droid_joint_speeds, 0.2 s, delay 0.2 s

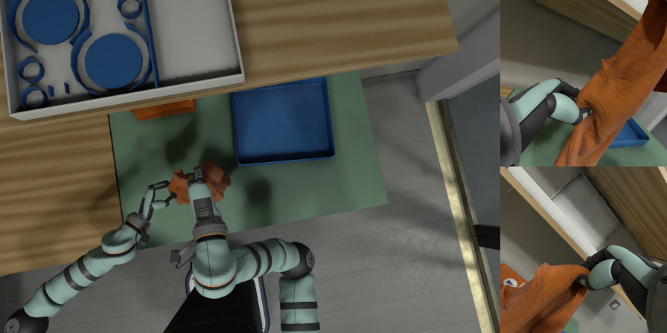R joints 67 23 -18 111 52 -125 81, 554 -106 538, 57 0 -82, 82 0 57, 0, tips 12 38 103, 19 43 105, 7 45 105. L joints 58 44 -61 100 33 -32 128, 550 -13 322, 11 -90 -42, -99 -10 -5, 0, tips 14 -38 102, 19 -49 105, 3 -44 104. Torso joints 360. Base. Camera 479 -200 1244, 11 -2 -99, -17 -98 0

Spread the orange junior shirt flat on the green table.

[-0.04, 0.02, 0.01, 0.04, 0.00, 0.01, -0.01, 1.00, 0.000, 0.000, 0.000, 0.000, 0.000, 0.000, 0.000, 0.000, 0.000, 0.30, 0.35, -0.10, 0.30, 0.36, -0.56, -0.06, 1.00, 0.000, 0.000, 0.000, 0.000, 0.000, 0.000, 0.000, 0.000, 0.000, 0.000, 0.000, 0.000, 0.00]
